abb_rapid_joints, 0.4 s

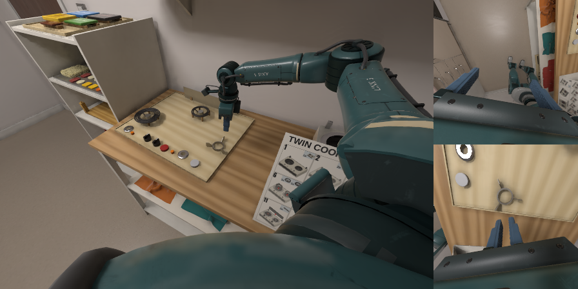R joints 97 57 -112 85 -84 75 -19, 501 -370 139, 0 0 -100, 70 -71 0, 14. L joints -4 133 35 104 139 -101 34, 328 295 493, 0 0 -100, 0 -100 0, 110. Torso joints 496. Base. Head -34 46. Camera 96 -46 566, 58 -39 -72, -56 -83 0
T_ROB_R: MoveAbsJ [97.1,57.0,-112.2,84.7,-84.4,74.5,-18.6], vmax, fine, tool0;
T_ROB_R: g_MoveTo 14.5;
T_ROB_L: MoveAbsJ [-3.7,132.6,35.1,104.0,139.3,-101.2,34.5], vmax, fine, tool0;
T_ROB_L: g_MoveTo 110.0;
Set_torso [496.5];
Set_base [0.0,0.0,0.0];
Set_head [-34.3,45.7];

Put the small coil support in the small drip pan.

T_ROB_R: MoveAbsJ [89.0,43.3,-110.5,70.7,-83.4,69.7,-25.3], vmax, fine, tool0;
T_ROB_L: MoveAbsJ [-3.7,132.6,35.1,104.1,139.3,-101.2,34.6], vmax, fine, tool0;
